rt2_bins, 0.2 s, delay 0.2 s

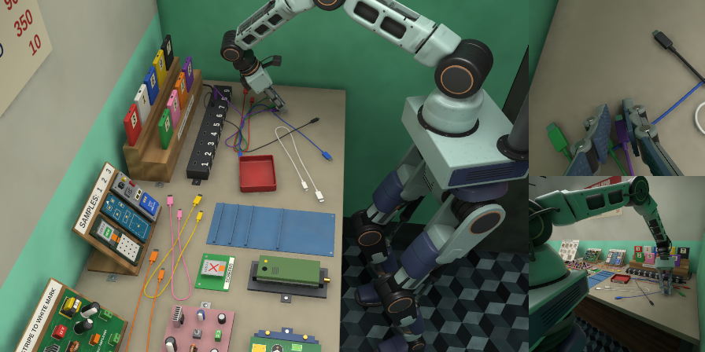R 374 -391 24, -52 -6 -85, -9 100 -1, 19. Base. Camera 667 921 1044, -13 -69 -71, -98 18 0

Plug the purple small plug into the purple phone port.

0 135 129 128 128 128 128 220 128 128 128
